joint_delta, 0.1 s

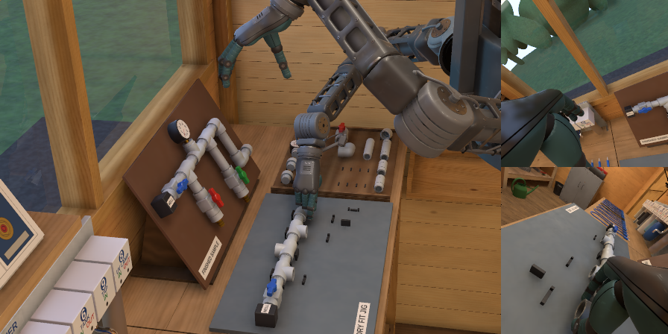R joints 47 65 -76 116 79 -41 -28, 412 -178 36, 0 0 -100, 33 94 0, 17, tips 15 25 124, 15 68 125, 6 45 63, -10 43 56. L joints 111 34 -70 88 -104 101 -130, 566 143 554, 0 0 -100, -100 0 0, 96, tips 15 12 123, 21 -106 124, 4 -106 125, -13 -107 122. Torso joints 629. Base. Camera 686 1536 1107, -6 -88 -47, -99 10 -5

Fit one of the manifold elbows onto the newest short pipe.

R500500500500500500500485t500508499i501493499m500500500r500500500 B500500500
